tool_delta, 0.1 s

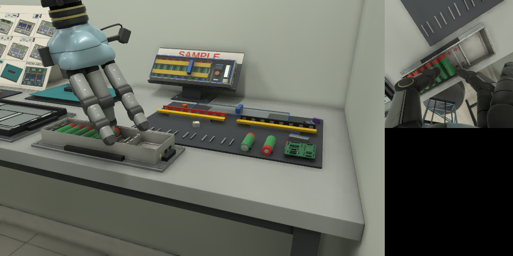R -173 203 601, 17 98 9, 58 -3 -81, 38, tips 0 -31 175, 30 123 158, 0 30 178, -30 123 158. Base. Camera 269, 1 34 94, 100 -2 0

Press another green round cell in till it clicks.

R502498500493505524499t500499500i500502498m500499499r500502499 B500500500
